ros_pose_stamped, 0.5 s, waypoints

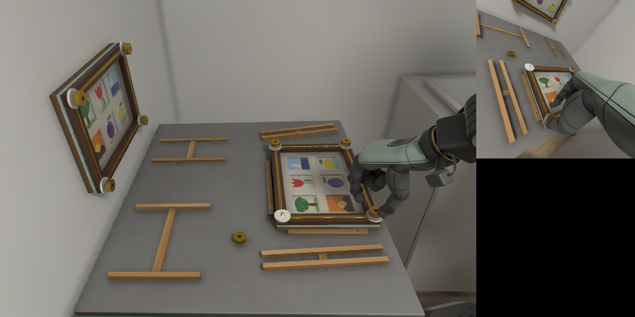R 386 272 852, 2 0 -100, 100 -6 2, 17, tips 19 30 148, 20 82 150, 8 52 89, -14 48 80. Base. Camera 186 765 1306, 63 -52 -58, -66 -75 -4
pose: {position: {x: 0.3863, y: 0.2717, z: 0.8517}, orientation: {x: 0.728, y: 0.686, z: 0.010, w: 0.007}}
gripper: {position: 0.0173}
thumb: {thumb_x: 0.0192, thumb_y: 0.0304, thumb_z: 0.1483}
index: {index_x: 0.0200, index_y: 0.0816, index_z: 0.1499}
middle: {middle_x: 0.0082, middle_y: 0.0520, middle_z: 0.0892}
ring: {ring_x: -0.0135, ring_y: 0.0483, ring_z: 0.0797}
base: {forward: 0.0000, left: 0.0000, turn_left: 0.000}

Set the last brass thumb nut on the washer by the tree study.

pose: {position: {x: 0.4969, y: 0.4236, z: 0.8623}, orientation: {x: 0.728, y: 0.686, z: 0.011, w: 0.011}}
gripper: {position: 0.0174}
thumb: {thumb_x: 0.0194, thumb_y: 0.0302, thumb_z: 0.1483}
index: {index_x: 0.0196, index_y: 0.0815, index_z: 0.1498}
middle: {middle_x: 0.0081, middle_y: 0.0519, middle_z: 0.0891}
ring: {ring_x: -0.0136, ring_y: 0.0483, ring_z: 0.0798}
